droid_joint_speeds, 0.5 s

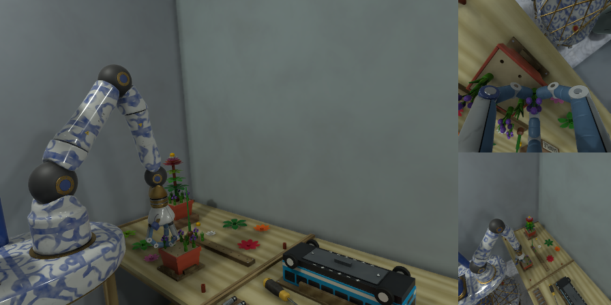R joints -12 35 -8 135 30 9 -130, 383 27 89, 4 1 -100, -26 97 0, 7, tips 0 -12 132, 10 6 133, -9 5 133. Torso joints 577. Base. Camera -190 -902 599, 69 70 -18, 70 -71 -6

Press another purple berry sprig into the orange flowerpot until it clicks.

[0.08, 0.09, 0.08, -0.02, 0.01, -0.08, -0.02, 1.00, 0.000, 0.024, -0.020, -0.031, -0.019, -0.032, 0.032, -0.019, -0.034, 0.000, 0.000, 0.000, 0.000]
